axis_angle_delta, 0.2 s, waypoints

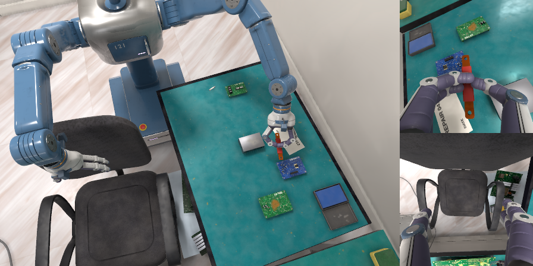R 658 -226 206, 0 0 -100, 0 100 0, 126, tips 0 -75 146, 12 74 147, -12 74 147. L 725 447 81, 64 -8 -77, -37 -90 -21, 3, tips 0 16 131, 12 4 126, -12 -11 132. Camera 937 72 958, -37 11 -92, 29 96 0

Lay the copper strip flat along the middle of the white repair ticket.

right position: 0.0 0.0 0.0; rotation: -0.43 -0.90 0.04 0.1
left position: -2.6 5.0 -0.9; rotation: 0.01 0.05 1.00 8.3; gripper: 0.0; thumb: 0.0 -1.5 -0.9; index: 0.0 0.2 -0.2; middle: 0.0 1.8 -1.0
